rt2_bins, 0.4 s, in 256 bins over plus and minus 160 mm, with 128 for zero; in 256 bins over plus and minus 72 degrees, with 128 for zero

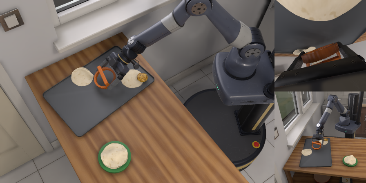R 721 50 43, 70 34 -63, -44 90 -1, 104. Camera 610 881 1191, -3 -55 -84, -100 6 0

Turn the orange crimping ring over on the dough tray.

0 125 128 114 128 128 128 20
